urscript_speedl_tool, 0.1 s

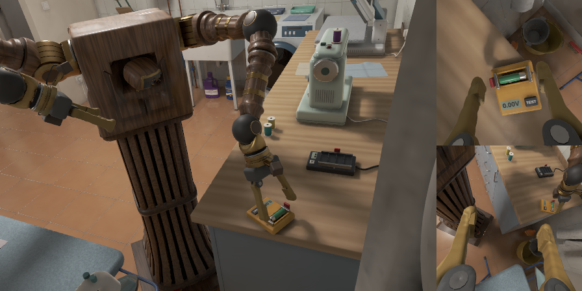R -328 338 712, 63 66 41, 59 -7 -80, 100. L 81 584 619, 28 90 -34, -77 0 -64, 85. Camera 641, -6 53 84, 99 12 0

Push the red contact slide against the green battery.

speedl(in_tool([0.000, 0.000, 0.000, 0.00, 0.00, 0.00]), a=5) # right
rq_move(0) # right
speedl(in_tool([-0.025, 0.006, 0.036, 0.00, 0.00, 0.00]), a=5) # left
rq_move(39) # left
